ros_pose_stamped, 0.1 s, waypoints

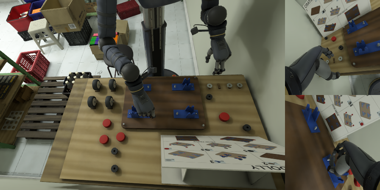R 520 -227 905, 2 -10 -100, 96 29 -1, 10, tips 18 29 107, 18 64 108, 6 44 64, -10 42 58, -22 41 52. L 408 140 972, -2 1 -100, -100 -2 2, 63, tips 15 -8 124, 21 -85 125, 4 -86 125, -9 -33 67, -20 -34 61. Camera 801 -253 1548, -51 4 -86, 25 96 -11
right_pose: {position: {x: 0.5196, y: -0.2270, z: 0.9053}, orientation: {x: 0.595, y: 0.802, z: -0.034, w: 0.037}}
right_gripper: {position: 0.0101}
right_thumb: {thumb_x: 0.0175, thumb_y: 0.0289, thumb_z: 0.1068}
right_index: {index_x: 0.0181, index_y: 0.0636, index_z: 0.1080}
right_middle: {middle_x: 0.0061, middle_y: 0.0445, middle_z: 0.0640}
right_ring: {ring_x: -0.0104, ring_y: 0.0415, ring_z: 0.0575}
right_little: {little_x: -0.0218, little_y: 0.0414, little_z: 0.0518}
left_pose: {position: {x: 0.4081, y: 0.1396, z: 0.9721}, orientation: {x: 0.714, y: -0.700, z: -0.012, w: 0.005}}
left_gripper: {position: 0.0628}
left_thumb: {thumb_x: 0.0153, thumb_y: -0.0079, thumb_z: 0.1244}
left_index: {index_x: 0.0210, index_y: -0.0855, index_z: 0.1254}
left_middle: {middle_x: 0.0041, middle_y: -0.0859, middle_z: 0.1253}
left_ring: {ring_x: -0.0088, ring_y: -0.0331, ring_z: 0.0672}
left_little: {little_x: -0.0196, little_y: -0.0341, little_z: 0.0611}

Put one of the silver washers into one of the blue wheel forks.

right_pose: {position: {x: 0.5196, y: -0.2277, z: 0.9040}, orientation: {x: 0.596, y: 0.802, z: -0.031, w: 0.038}}
right_gripper: {position: 0.0000}
right_thumb: {thumb_x: 0.0176, thumb_y: 0.0308, thumb_z: 0.1051}
right_index: {index_x: 0.0184, index_y: 0.0605, index_z: 0.1062}
right_middle: {middle_x: 0.0061, middle_y: 0.0445, middle_z: 0.0639}
right_ring: {ring_x: -0.0106, ring_y: 0.0417, ring_z: 0.0575}
right_little: {little_x: -0.0210, little_y: 0.0403, little_z: 0.0530}
left_pose: {position: {x: 0.4080, y: 0.1394, z: 0.9725}, orientation: {x: 0.712, y: -0.702, z: -0.011, w: 0.005}}
left_gripper: {position: 0.0629}
left_thumb: {thumb_x: 0.0153, thumb_y: -0.0073, thumb_z: 0.1248}
left_index: {index_x: 0.0210, index_y: -0.0860, index_z: 0.1252}
left_middle: {middle_x: 0.0041, middle_y: -0.0858, middle_z: 0.1253}
left_ring: {ring_x: -0.0090, ring_y: -0.0330, ring_z: 0.0674}
left_little: {little_x: -0.0188, little_y: -0.0343, little_z: 0.0609}
